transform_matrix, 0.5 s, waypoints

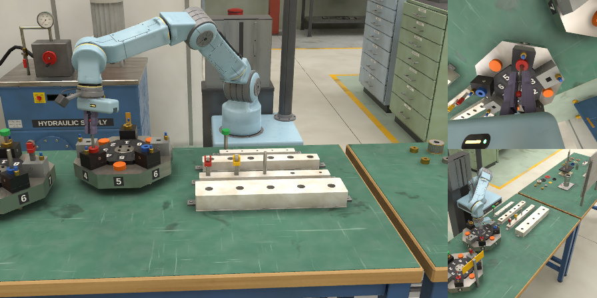R 541 -449 170, 17 -7 -98, -41 -91 0, 7. Base. Camera 1800 -152 655, -91 5 -40, 5 100 0
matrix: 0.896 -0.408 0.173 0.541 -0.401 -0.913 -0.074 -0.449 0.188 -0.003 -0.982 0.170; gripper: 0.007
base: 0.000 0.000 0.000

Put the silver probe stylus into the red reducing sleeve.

matrix: 0.897 -0.408 0.173 0.541 -0.401 -0.913 -0.075 -0.450 0.189 -0.002 -0.982 0.158; gripper: 0.000
